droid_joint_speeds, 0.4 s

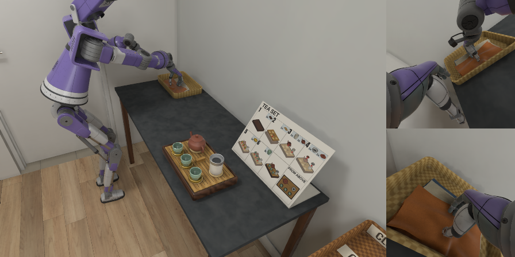R joints 90 -13 -80 30 44 -59 51, 617 89 791, -20 0 -98, 98 -1 -20, 41, tips 15 19 125, 21 75 125, 4 75 125, -13 76 121. L joints 36 45 -16 130 30 -87 37, 451 233 907, 0 0 -100, -100 0 0, 96, tips 15 12 123, 21 -106 124, 4 -107 125, -13 -107 121. Torso joints 441. Base. Camera -65 -1518 1636, 38 72 -59, 89 -45 3

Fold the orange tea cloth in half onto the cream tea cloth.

[-0.01, 0.01, -0.04, 0.02, -0.09, 0.08, 0.08, 0.56, 0.000, 0.000, 0.000, 0.000, 0.000, 0.000, 0.000, 0.000, 0.000, 0.000, 0.000, 0.000, 0.00, 0.00, 0.00, 0.00, 0.00, 0.00, 0.00, 0.00, 0.000, 0.000, 0.000, 0.000, 0.000, 0.000, 0.000, 0.000, 0.000, 0.000, 0.000, 0.000, 0.000, 0.000, 0.000, 0.000]
